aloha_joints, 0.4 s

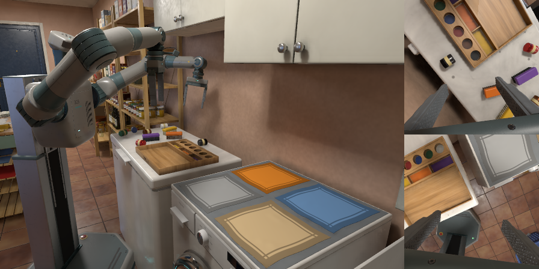R joints 123 28 -91 101 -58 98 -104, 513 -94 347, 0 0 -100, 0 -100 0, 128. L joints 127 47 -126 78 -56 95 -61, 617 411 248, -16 -9 -98, -98 -10 17, 100. Torso joints 661. Base. Camera 771 -1190 505, -6 96 -27, 100 6 0
[2.220, 0.818, -2.206, 1.353, -0.983, 1.656, -1.066, 0.78, 2.150, 0.483, -1.582, 1.770, -1.015, 1.716, -1.816, 1.00, 0.661, 0.000, 0.000, 0.000]

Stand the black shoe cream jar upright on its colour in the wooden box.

[2.161, 0.778, -2.228, 1.293, -0.950, 1.626, -0.753, 0.75, 2.151, 0.482, -1.582, 1.769, -1.014, 1.716, -1.816, 1.00, 0.661, 0.000, 0.000, 0.000]
